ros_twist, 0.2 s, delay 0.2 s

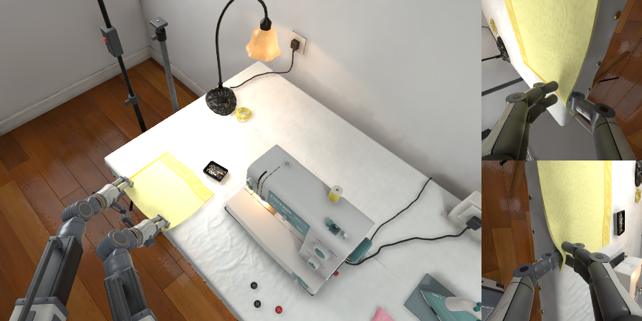R 635 5 23, 57 -31 -77, 55 -55 63, 0, tips 0 -7 147, 12 8 149, -12 9 148. L 781 156 19, 73 -25 -63, -48 48 -74, 7, tips 0 10 146, 12 -13 147, -12 -13 147. Camera 197 -245 1072, 56 0 -83, 3 -100 2

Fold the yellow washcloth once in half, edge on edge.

right_twist: {linear: {x: 0.000, y: 0.000, z: 0.000}, angular: {x: 0.00, y: 0.00, z: 0.00}}
right_gripper: {position: 0.000}
right_thumb: {thumb_x: 0.000, thumb_y: 0.103, thumb_z: -0.052}
right_index: {index_x: 0.000, index_y: -0.086, index_z: -0.040}
right_middle: {middle_x: 0.000, middle_y: -0.051, middle_z: -0.037}
left_twist: {linear: {x: 0.000, y: 0.000, z: 0.005}, angular: {x: 0.00, y: 0.00, z: 0.00}}
left_gripper: {position: 0.000}
left_thumb: {thumb_x: 0.000, thumb_y: -0.018, thumb_z: -0.005}
left_index: {index_x: 0.000, index_y: 0.020, index_z: -0.003}
left_middle: {middle_x: 0.000, middle_y: 0.021, middle_z: -0.003}
